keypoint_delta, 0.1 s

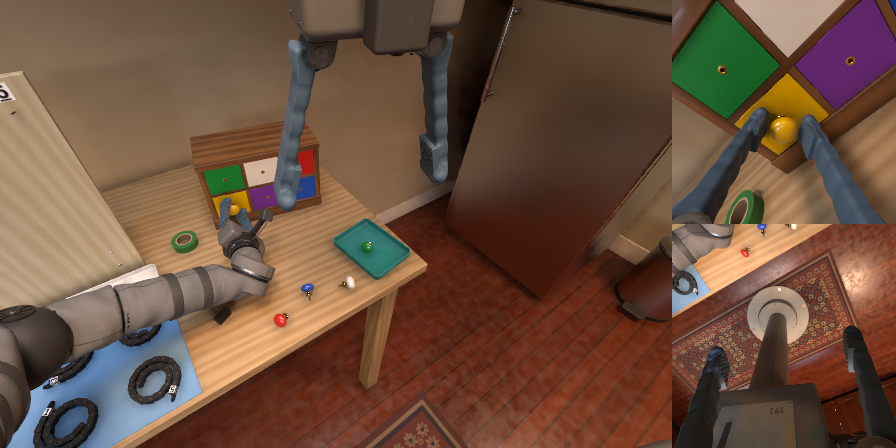R 24 175 238, 0 100 0, 96 0 27, 124. L -261 560 623, -37 13 92, 59 80 12, 34. Camera 1430, 0 70 71, 100 0 0

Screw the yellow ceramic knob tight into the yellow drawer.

L500500499518476509485524490
